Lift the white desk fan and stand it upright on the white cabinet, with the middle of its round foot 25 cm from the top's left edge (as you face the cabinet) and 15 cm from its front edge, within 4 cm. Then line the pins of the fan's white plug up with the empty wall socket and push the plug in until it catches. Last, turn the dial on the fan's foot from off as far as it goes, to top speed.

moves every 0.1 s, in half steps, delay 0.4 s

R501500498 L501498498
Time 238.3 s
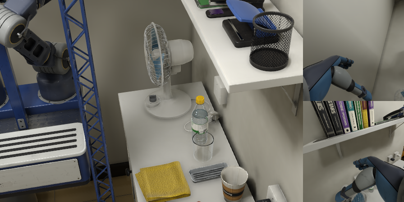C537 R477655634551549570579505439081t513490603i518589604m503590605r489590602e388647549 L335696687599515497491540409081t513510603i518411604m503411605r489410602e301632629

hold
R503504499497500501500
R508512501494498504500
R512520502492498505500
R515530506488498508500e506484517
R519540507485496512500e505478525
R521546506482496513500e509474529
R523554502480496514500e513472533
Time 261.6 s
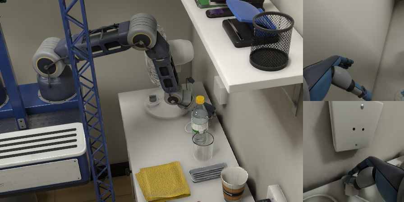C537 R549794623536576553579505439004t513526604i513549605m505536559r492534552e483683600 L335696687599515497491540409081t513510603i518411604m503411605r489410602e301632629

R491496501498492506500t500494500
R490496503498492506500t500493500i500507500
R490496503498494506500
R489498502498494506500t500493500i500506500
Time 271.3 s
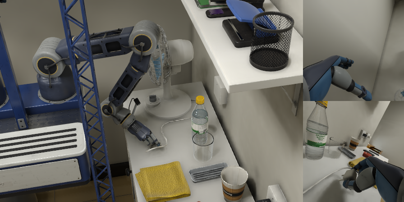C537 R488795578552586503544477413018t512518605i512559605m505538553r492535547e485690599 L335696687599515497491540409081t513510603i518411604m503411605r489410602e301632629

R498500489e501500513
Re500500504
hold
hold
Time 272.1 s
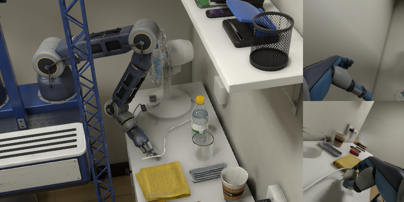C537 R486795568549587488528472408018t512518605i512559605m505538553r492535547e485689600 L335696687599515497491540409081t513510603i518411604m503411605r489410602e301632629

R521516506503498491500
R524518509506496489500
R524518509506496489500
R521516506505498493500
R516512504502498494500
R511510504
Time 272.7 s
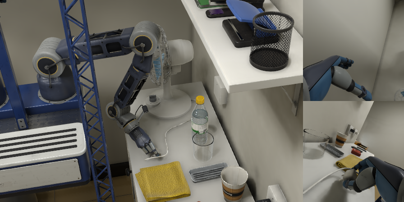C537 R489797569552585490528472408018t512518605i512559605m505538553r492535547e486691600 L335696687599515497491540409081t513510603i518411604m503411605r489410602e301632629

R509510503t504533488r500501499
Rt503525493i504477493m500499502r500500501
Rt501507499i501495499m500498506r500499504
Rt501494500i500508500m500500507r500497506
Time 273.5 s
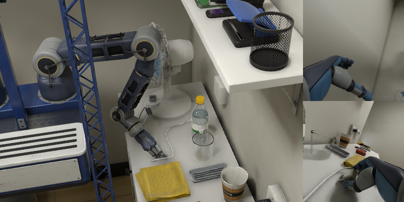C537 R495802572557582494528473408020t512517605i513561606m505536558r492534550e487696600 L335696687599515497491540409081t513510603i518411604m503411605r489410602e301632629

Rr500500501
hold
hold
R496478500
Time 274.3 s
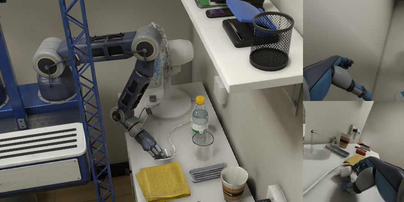C537 R494800572557582494528473408030t513510605i513569606m505536562r492534556e487695601 L335696687599515497491540409081t513510603i518411604m503411605r489410602e301632629

R498478529516480491500
R499486536519474488500e502504507
R501488539520472486500t500499500e506514513
R502490541520470486500e506514500
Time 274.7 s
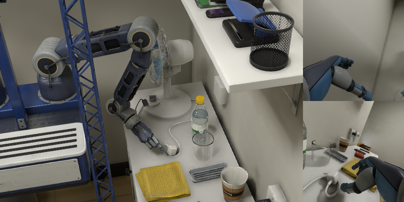C537 R492790575558581500532477408031t513509605i513570606m505536562r492534556e484685599 L335696687599515497491540409081t513510603i518411604m503411605r489410602e301632629

R500490540522470487500t500499500i500501500e504514489
R500490540522470487500e502516482
R503490539520470486500t500499500e504518484
R504490540522472487500
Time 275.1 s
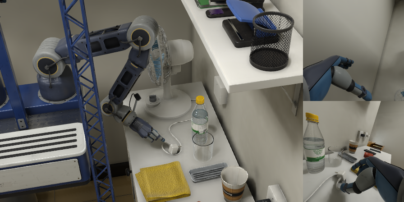C537 R492787584563574523549486414032t513509605i513570606m505536562r492534556e484687600 L335696687599515497491540409081t513510603i518411604m503411605r489410602e301632629

R502490541522472487500i500501500
R502490541520470486500
R504490540520470486500t500499500
R504490540522470487500
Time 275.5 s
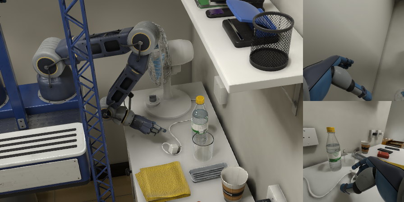C537 R493785594562562548565493425033t513508605i513571606m505536562r492534556e485690597 L335696687599515497491540409081t513510603i518411604m503411605r489410602e301632629

R504490542522470487500
R504490542521470489500
R504490542521470489500t500499500i500501500
R506492543522472487500e504518500
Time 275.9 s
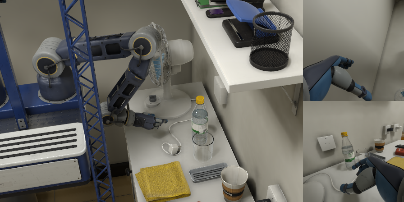C537 R493782604554547570580497440034t513507605i513572606m505536562r492534556e486695596 L335696687599515497491540409081t513510603i518411604m503411605r489410602e301632629

R506492543520472486500e499518485
R505490538519474488500e497512480
R503492533517476489500e498510482
R503494527514480492500e496510482
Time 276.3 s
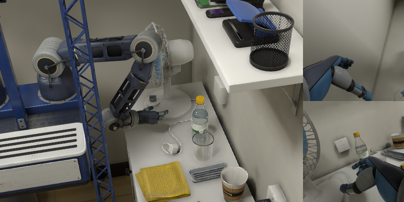C537 R494780614540530586591497458035t513507605i513572606m505536562r492534556e487699597 L335696687599515497491540409081t513510603i518411604m503411605r489410602e301632629

R502494518510486495500e497502484
R502496507505494498500
R499498502501498498500
hold
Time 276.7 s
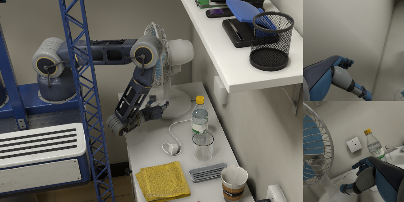C537 R494778622526516595597494475035t513506605i513572606m505536562r492534556e486701593 L335696687599515497491540409081t513510603i518411604m503411605r489410602e301632629

hold
R501500498
Rt500498500i500503500m500500503
Rt500493500i502508500m499503517r500499511
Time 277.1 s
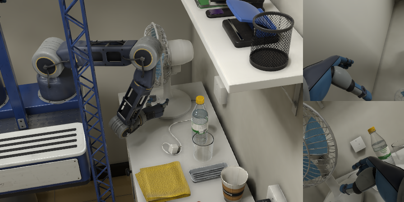C537 R494778623523514596597493477035t513506605i513572606m505536562r492534556e486701592 L335696687599515497491540409081t513510603i518411604m503411605r489410602e301632629

Rt500487499i504511500m498520535r499507531
Rt500485499i504511500m498546539r497537545
Ri503510498m499545526r497551537
Rt500494499m500536509r499546517
Ri501503499m500518500r500524502
Rr500513498
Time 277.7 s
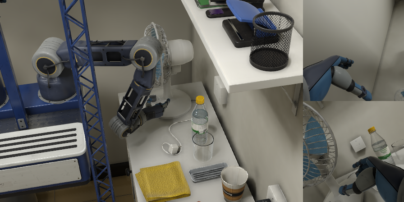C537 R494778623523514596597493477046t513501605i514579606m504539579r492532567e486701592 L335696687599515497491540409081t513510603i518411604m503411605r489410602e301632629

R502498501i500497501m500501500r500504499
R508502514504494500500t500505501i500494502m500496500
R516506527510486497500t500504501i500492501r500497499
R523508543514478497500t500507501m500495500r500496500
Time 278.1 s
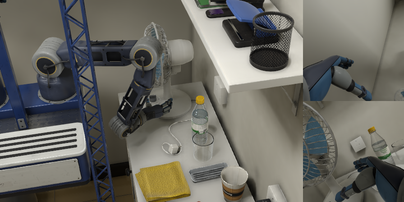C537 R494778623523514596597493477081t512490603i517589604m503586606r489583603e486701592 L335696687599515497491540409081t513510603i518411604m503411605r489410602e301632629

R527510553516472497500t500507501i500496500m500490500r500491500
R529510555516472497500t500506500i500496500m500495500r500495500
R528510551516476497500t500504500i500495500m500495500r500491500
R521508540513480499500t500504500m500495500r500496500
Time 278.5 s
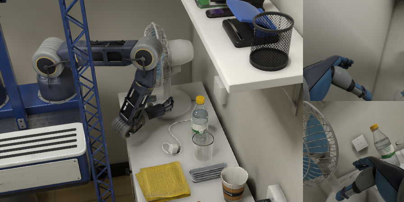C537 R496778627519511598598493482079t513493604i518584606m503586605r489586602e487702594 L335696687599515497491540409081t513510603i518411604m503411605r489410602e301632629

R513506528509486499500t500504500i500496500r500495500
R508500514t500505500i500497500m500495500
R503500503500498500500t500502500i500499500m500500499
Rt500507500i500496500m500498500r500499500
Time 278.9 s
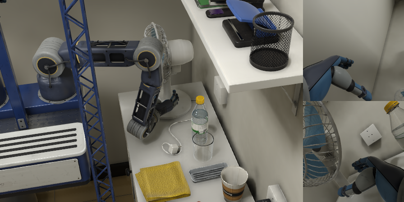C537 R501780638499499600600492501066t513500605i517578605m503579605r489579602e488707599 L335696687599515497491540409081t513510603i518411604m503411605r489410602e301632629

Rt499500500i501500500m500499500
Rt500506500i500496500m500497500
Rt500499500i500501500m500500501
R499496497m500501500
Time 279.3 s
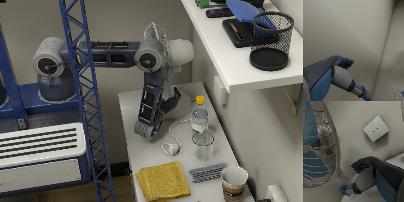C537 R503781643492495600599491507057t513504605i517574605m503574605r489574602e488709601 L335696687599515497491540409081t513510603i518411604m503411605r489410602e301632629

Rm500501500e499500502 Le509504493
L499496497
R500498500e499500502 Le514508486
Re498500499 Le514510486
Re497502501 Le516514485
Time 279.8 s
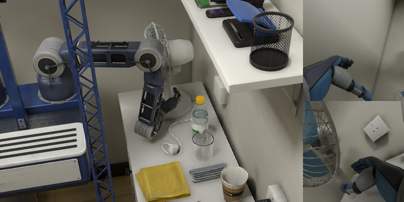C537 R503781642493495600599491507053t512507605i518573605m503573606r489574602e488709602 L335696687599515497491540409081t513510603i518411604m503411605r489410602e302633628

Re497500501 Le518514485
Re497500501 Le519516484
Re496500500 L501498498e520518480
Re495500502 Le523520479
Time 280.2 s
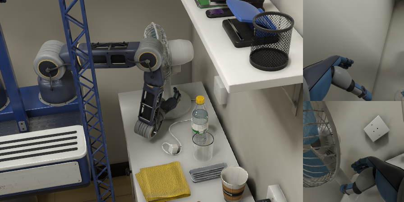C537 R503781643493495600599491507054t512506605i518573605m503573605r489574602e488709602 L335695687599515497491540409081t513510603i518411604m503411605r489410602e305635625

Re495500502 Le525522479
Re493500502 Le525526477
Re491500501 Le525528477
Re490500503 Le527530478
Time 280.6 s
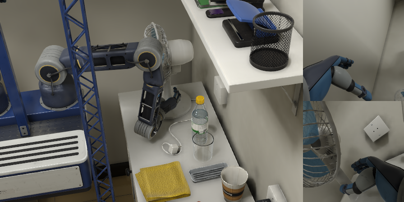C537 R503781643493495600599491507054t512506605i518573605m503573605r489574602e488709602 L335695687599515497491540409081t513510603i518411604m503411605r489410602e308638623

Re489500502 Le527532478
Re487500501 Le525534477
Re487500501 Le525534477
Re484500503 Le525534479
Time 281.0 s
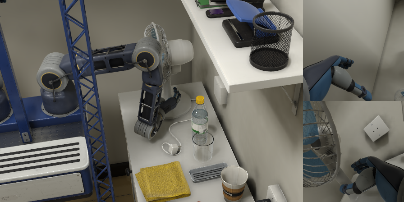C537 R503781643493495600599491507054t512506605i518573605m503573605r489574602e485709603 L335695687599515497491540409081t513510603i518411604m503411605r489410602e315645617

Re484500503 Le524536481
Re482500502 Le522538480
Re480500503 Le521538482
Re480500503 Le521538484
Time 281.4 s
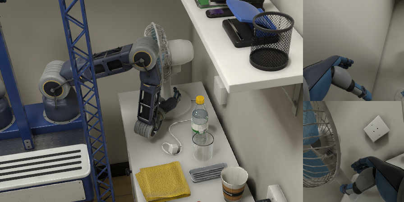C537 R503781643493495600599491507054t512506605i518573605m503573605r489574602e482708603 L335695687599515497491540409081t513510603i518411604m503411605r489410602e320652612

Re480502503 Le519538484
Re478502502 Le518540485
Re475502504 Le518540487
Re475502504 Le516540487
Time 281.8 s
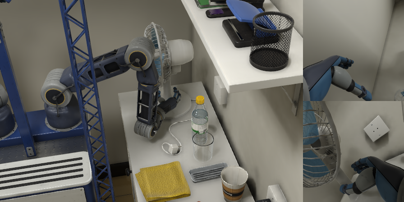C537 R503781643493495600599491507054t512506605i518573605m503573605r489574602e478708604 L335695687599515497491540409081t513510603i518411604m503411605r489410602e325660609

Re475504504 Le515540488
Re473504503 Le513540488
Re473504503 Le512540490
Re471506502 Le512540492
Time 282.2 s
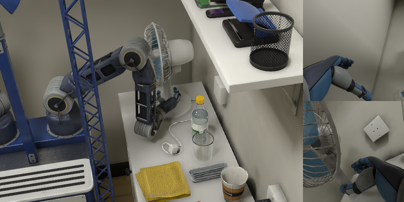C537 R503781643493495600599491507054t512506605i518573605m503573605r489574602e473709604 L335695687599515497491540409081t513510603i518411604m503411605r489410602e328669606

Re471506504 Le512540492
Re471508504 Le509540493
Re469508503 Le507540492
Re473508503 L499500497e507534494
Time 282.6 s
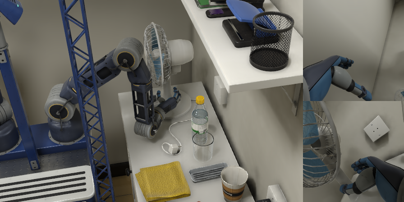C537 R503781643493495600599491507054t512506605i518573605m503573605r489574602e467710605 L335695687599515497491540409081t513510603i518411604m503411605r489410602e331678604

R499500497e478508502 Le506528496
Re483506500 Le503522497
Re485506501 Le503520497
Re487506501 L501500498e503516499
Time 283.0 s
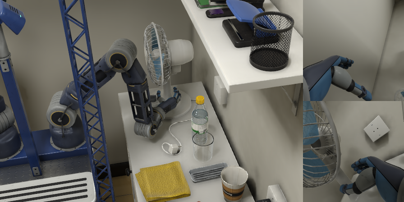C537 R503781643493495600599491507054t512506605i518573605m503573605r489574602e462711606 L335695687599515497491540409081t513510603i518411604m503411605r489410602e333684603

Le503514499
hold
L499500497
Re497504501 Le500506500
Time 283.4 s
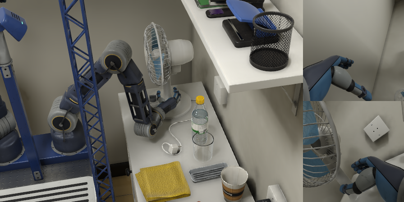C537 R503781642493495600599491507054t512506605i518573605m503573605r489574602e458712606 L335695687599515497491540409081t513510603i518411604m503411605r489410602e333690602

hold
hold
hold
hold
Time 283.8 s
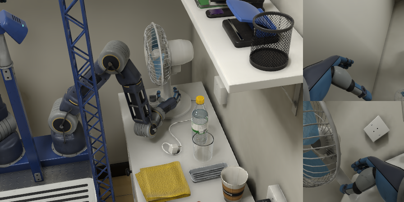C537 R503781642493495600599491507054t512506605i518573605m503573605r489574602e456713606 L335696687599515497491540409081t513510603i518411604m503411605r489410602e334692602

R497500520500506500500
R495498543502512501500
R494496556502514501500
R496496558500514500500r500498500
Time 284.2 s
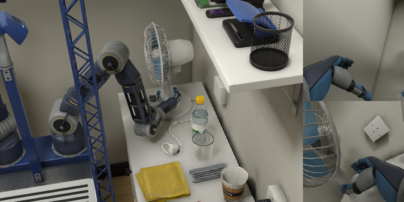C537 R503781642493495600599491507054t512506605i518573605m503573605r489574602e456713606 L335696687599515497491540409081t513510603i518411604m503411605r489410602e334692602

R497496559500512500500t500505500i500497500m500498500
R501496556500512500500t500503500m500497500r500497500
R504496546500510500500t500508500i500496500
R503496537500508500500t500499500i500499500m500499500
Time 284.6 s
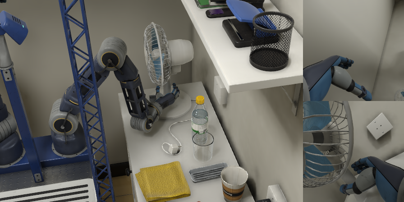C537 R502780653502495600600492497054t512506605i518573605m503573605r489573602e454711612 L335696687599515497491540409081t513510603i518411604m503411605r489410602e334692602

R501498522t500499500m500499500
hold
hold
Rt500504500i500495500m500495500r500495500
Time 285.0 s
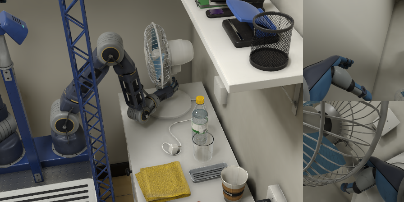C537 R503780663509495599599491491047t513511605i518570605m503570605r490571602e452710617 L335696687599515497491540409081t513510603i518411604m503411605r489410602e334692602

hold
Ri500495500m500495500r500495500
Rt500504500i500495500m500495500r500495500
Rt500504500i500495500m500495500r500495500
Rt500504500i500495500m500495500r500495500
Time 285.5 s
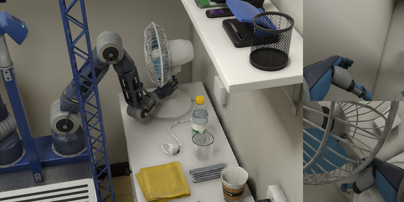C537 R503780665510495599599492490047t512509605i518569605m503569605r490570602e452710619 L335696687599515497491540409081t513510603i518411604m503411605r489410602e334692602

Rt500505500i500495500m500495500r500495500
Rt500505500i500495500m500495500r500494500
Rt500505500i500494500m500495500r500494500
Rt500505500i500501500m500495500r500494500
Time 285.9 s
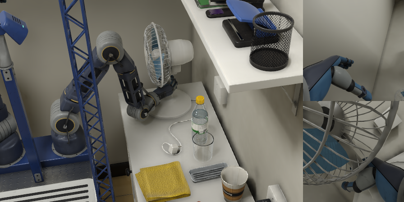C537 R503780665510495599599492490034t513515605i518562605m503562605r490562602e452710619 L335696687599515497491540409081t513510603i518411604m503411605r489410602e334692602

Rt500506500i500502500m500495500r500494500
Rt500505500m500495500r500494500
Rt500506500m500495500r500494500
Rt500506500m500495500r500494500
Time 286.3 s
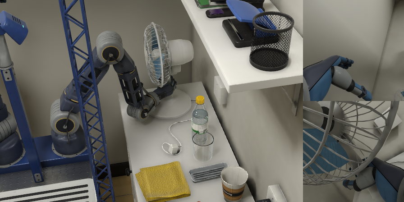C537 R503780665510495599599491490023t513520605i518556606m504556605r490556602e452710619 L335696687599515497491540409081t513510603i518411604m503411605r489410602e334692602

Rt500506500m500495500r500494500
Rt500506500m500495500r500494500
Rt500506500m500494500r500499499
Rt500506500
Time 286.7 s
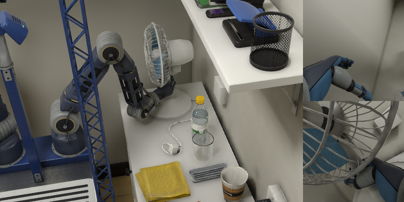C537 R503780665510495599599492490017t513526605i518559606m504551605r490550603e452710619 L335696687599515497491540409081t513510603i518411604m503411605r489410602e334692602

Rt500505498i500495499m500498499
Rt501514494i500489498m500497498r500499499
Rt503523488i500484496m500494496r501497499
Rt503525485i499484494m501492495r501496498
